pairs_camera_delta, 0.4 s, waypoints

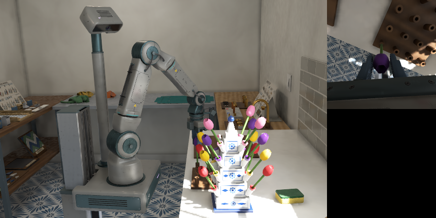R 163 166 1662, 4 97 23, 41 19 -89, 35. Base. Camera 1608, -4 -97 -23

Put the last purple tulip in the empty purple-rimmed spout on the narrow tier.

position x=+0 y=+0 z=+0 rotation rx=+0.1 ry=-0.3 rz=-0.2 grip=-6 | base forward=+0 left=+0 turn_left=+0.0
